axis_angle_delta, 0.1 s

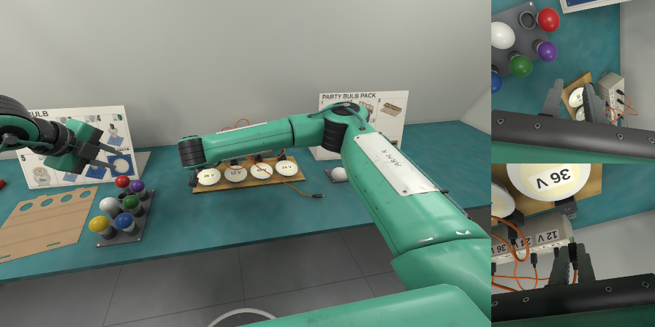R 671 58 119, 78 -5 -62, 10 99 5, 11. L 553 294 219, 49 -24 -84, 72 -43 54, 28. Base. Camera 137 -10 539, 73 -11 -68, -15 -99 0

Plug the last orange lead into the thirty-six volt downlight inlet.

right position: 1.3 0.0 -1.9; rotation: -0.80 -0.23 0.55 2.7; gripper: 0.0
left position: 0.0 0.0 0.0
base: 0.0 0.0 0.0
